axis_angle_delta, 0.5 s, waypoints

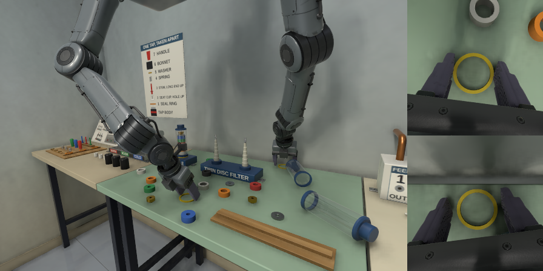R 540 -148 818, 49 8 -87, 17 -98 0, 70. L 80 39 818, 53 0 -85, 0 -100 0, 57. Base. Camera -367 -381 1130, 78 60 -19, 60 -80 -4

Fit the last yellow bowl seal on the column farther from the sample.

right position: 0.1 0.0 -0.1; rotation: -0.34 -0.51 -0.79 0.1; gripper: 4.7
left position: 0.1 0.0 -0.1; rotation: -0.39 0.30 -0.87 0.1; gripper: 4.7
base: 0.0 0.0 0.0
